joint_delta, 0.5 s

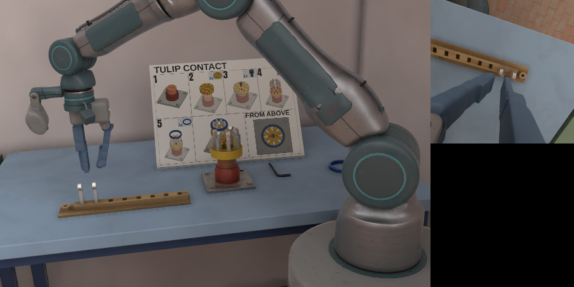R joints -59 36 79 0 65 59, 359 537 106, 0 -1 -100, 1 100 -1, 17. Torso joints 69. Camera -712 408 491, 94 -14 -32, -16 -99 -4

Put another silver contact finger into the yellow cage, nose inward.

R503532542505425497500
